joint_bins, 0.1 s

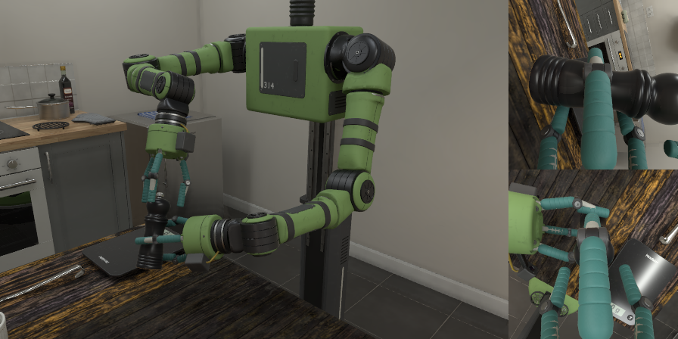R joints 82 17 -90 95 -119 72 -165, 539 43 195, 39 22 -89, 86 -43 27, 73. L joints 18 10 -6 76 85 -63 15, 565 51 117, 42 -88 -22, 16 -17 97, 62. Torso joints 876. Camera 964 725 509, -68 -67 -31, -70 71 0

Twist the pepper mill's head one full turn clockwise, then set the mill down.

128 128 128 127 128 128 128 182 128 128 128 128 128 128 128 131 128
